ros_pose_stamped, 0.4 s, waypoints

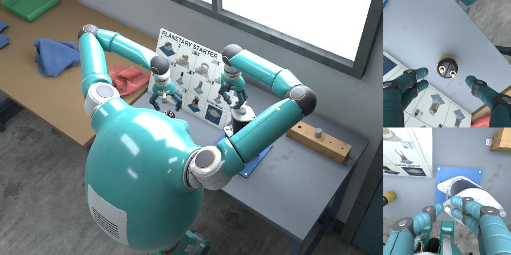R 397 -55 236, 0 0 -100, 14 -99 0, 11, tips 0 -15 145, 12 14 146, -12 14 146. L 308 210 121, 1 0 -100, -65 76 0, 62, tips 0 40 146, 12 -39 147, -12 -39 147. Base. Camera -500 -706 1465, 45 44 -78, 63 -77 -8
right_pose: {position: {x: 0.3971, y: -0.0549, z: 0.2363}, orientation: {x: -0.998, y: -0.068, z: 0.001, w: 0.001}}
right_gripper: {position: 0.0111}
right_thumb: {thumb_x: 0.0000, thumb_y: -0.0145, thumb_z: 0.1449}
right_index: {index_x: 0.0115, index_y: 0.0135, index_z: 0.1462}
right_middle: {middle_x: -0.0115, middle_y: 0.0138, middle_z: 0.1462}
left_pose: {position: {x: 0.3082, y: 0.2104, z: 0.1212}, orientation: {x: -0.347, y: 0.938, z: 0.001, w: 0.003}}
left_gripper: {position: 0.0619}
left_thumb: {thumb_x: 0.0000, thumb_y: 0.0400, thumb_z: 0.1458}
left_index: {index_x: 0.0115, index_y: -0.0389, index_z: 0.1465}
left_middle: {middle_x: -0.0115, middle_y: -0.0392, middle_z: 0.1466}
base: {forward: 0.0000, left: 0.0000, turn_left: 0.000}

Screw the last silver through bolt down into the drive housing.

right_pose: {position: {x: 0.3969, y: -0.0539, z: 0.2384}, orientation: {x: -0.993, y: -0.116, z: 0.000, w: 0.001}}
right_gripper: {position: 0.0145}
right_thumb: {thumb_x: 0.0000, thumb_y: -0.0165, thumb_z: 0.1449}
right_index: {index_x: 0.0115, index_y: 0.0154, index_z: 0.1463}
right_middle: {middle_x: -0.0115, middle_y: 0.0153, middle_z: 0.1463}
left_pose: {position: {x: 0.3082, y: 0.2103, z: 0.1211}, orientation: {x: -0.347, y: 0.938, z: 0.001, w: 0.004}}
left_gripper: {position: 0.0625}
left_thumb: {thumb_x: 0.0000, thumb_y: 0.0403, thumb_z: 0.1458}
left_index: {index_x: 0.0115, index_y: -0.0393, index_z: 0.1465}
left_middle: {middle_x: -0.0115, middle_y: -0.0399, middle_z: 0.1466}
